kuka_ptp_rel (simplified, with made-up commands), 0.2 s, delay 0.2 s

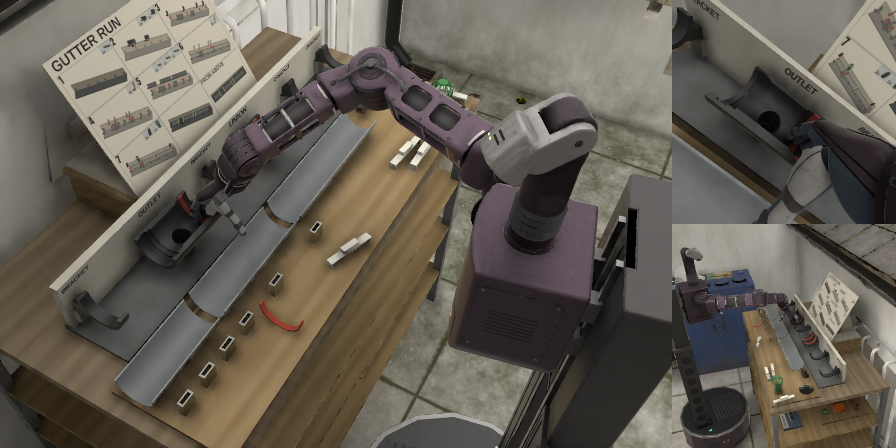R joints 99 33 -121 82 80 -50 71, 591 -143 74, -19 16 -97, 95 -20 -23, 81, tips 13 -18 100, 18 96 100, 4 98 100, -10 97 98, -24 95 81. Torso joints 677. Base. Camera 127 654 1116, 18 -63 -75, -96 -29 2

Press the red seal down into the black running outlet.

PTP_REL {A1 0.22, A2 0.01, A3 -0.16, A4 0.33, A5 -0.35, A6 -0.12, A7 0.40}
SET_middle({middle_x -0.6, middle_y -0.6, middle_z 1.3})
